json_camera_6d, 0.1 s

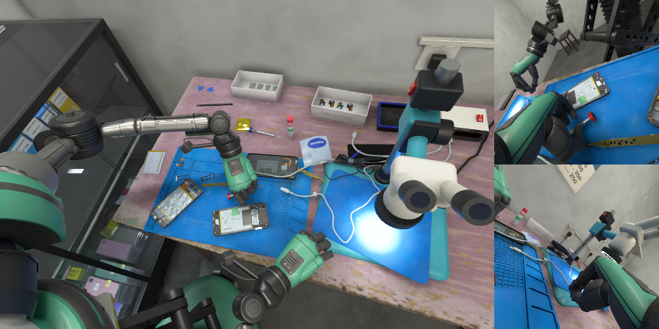R 159 183 625, 61 6 79, 46 -84 -29, 0, tips 13 40 123, 21 48 125, 4 50 125, -12 51 122, -28 53 109. L -18 82 761, 16 50 85, -29 -80 53, 5, tips 17 -32 106, 18 -62 108, 6 -43 74, -10 -40 66, -21 -39 60. Camera 694, -15 -52 -84
{"right": {"position": [0.159, 0.183, 0.625], "rotation": [-0.648, -0.544, 0.534, 0.462, -0.837, -0.293], "gripper": 0.000, "thumb": [0.013, 0.040, 0.123], "index": [0.021, 0.048, 0.125], "middle": [0.004, 0.050, 0.125], "ring": [-0.012, 0.051, 0.122], "little": [-0.028, 0.053, 0.109]}, "left": {"position": [-0.018, 0.082, 0.761], "rotation": [-0.943, 0.332, -0.013, -0.288, -0.798, 0.529], "gripper": 0.005, "thumb": [0.017, -0.032, 0.106], "index": [0.018, -0.062, 0.108], "middle": [0.006, -0.043, 0.074], "ring": [-0.010, -0.040, 0.066], "little": [-0.021, -0.039, 0.060]}}

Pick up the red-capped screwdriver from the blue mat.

{"right": {"position": [0.159, 0.183, 0.625], "rotation": [-0.648, -0.544, 0.534, 0.462, -0.837, -0.293], "gripper": 0.000, "thumb": [0.015, 0.042, 0.123], "index": [0.022, 0.050, 0.125], "middle": [0.004, 0.050, 0.125], "ring": [-0.012, 0.051, 0.122], "little": [-0.028, 0.053, 0.109]}, "left": {"position": [-0.017, 0.085, 0.764], "rotation": [-0.943, 0.332, -0.013, -0.288, -0.798, 0.529], "gripper": 0.005, "thumb": [0.017, -0.033, 0.107], "index": [0.018, -0.062, 0.108], "middle": [0.006, -0.043, 0.074], "ring": [-0.010, -0.041, 0.066], "little": [-0.021, -0.039, 0.060]}}
